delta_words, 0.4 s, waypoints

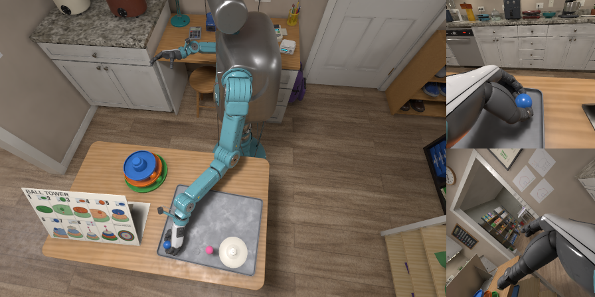R -365 839 979, -31 0 -95, -95 -3 31, 96, tips 15 -12 123, 21 106 124, 4 106 125. L -282 1047 97, -58 79 -20, -32 0 95, 29, tips 15 -25 124, 21 -69 125, 4 -69 125. Base. Camera 1075, -3 88 48, 100 4 0

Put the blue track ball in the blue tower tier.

R right 0 L right 1 up 51 away 27 cw 6 tipright 1 close 15t501483496i499512497m500507498 B500500500
